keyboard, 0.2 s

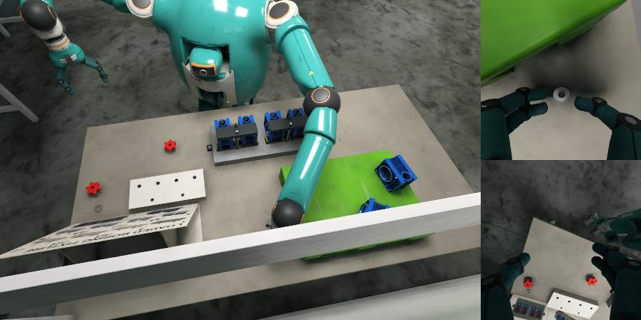R -537 599 655, 0 100 0, 81 0 58, 95, tips 0 -57 145, 12 56 147, -12 56 147. L 103 802 178, 0 100 0, -34 0 -94, 35, tips 0 27 129, 12 -25 131, -12 -25 131. Base. Camera 822, -1 87 50, 100 1 0

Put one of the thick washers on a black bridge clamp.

L> a1 f12 x1
